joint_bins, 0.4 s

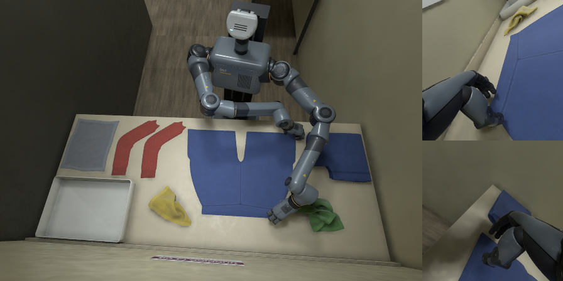R joints 95 -5 -82 88 79 -44 17, 272 368 48, -1 0 -100, -17 99 0, 44, tips 17 17 124, 26 78 125, 6 78 125, -15 79 121. L joints 69 67 -71 70 109 -49 -27, 708 348 45, 0 0 -100, -81 59 0, 46, tips 17 -16 124, 26 -78 125, 6 -78 125, -15 -78 121. Torso joints 541. Base. Camera 879 110 1196, -36 -14 -92, -27 96 -4

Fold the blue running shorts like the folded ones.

126 127 126 128 126 129 129 121 128 128 128 128 128 128 128 128 128 128 128 128 126 128 128 128 128 129 127 121 128 128 128 128 128 128 128 128 128 128 128 128 128 128 128 128
